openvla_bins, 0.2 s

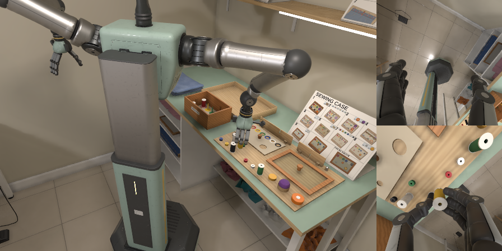R 268 70 1328, -2 82 57, -23 55 -80, 25, tips 0 -21 145, 23 17 146, 0 22 147, -23 17 146. L -647 -312 1410, -2 82 57, 65 -42 63, 126, tips 0 76 145, 23 -74 147, 0 -74 147, -23 -74 147. Base. Camera 917, 2 -83 -56

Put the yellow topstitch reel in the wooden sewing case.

142 98 128 127 127 127 21 128 128 128 128 128 128 128 128 128 128 128 128 127 128 128 128 128 128 255 128 128 128 128 128 128 128 128 128 128 128 128 128 128 128
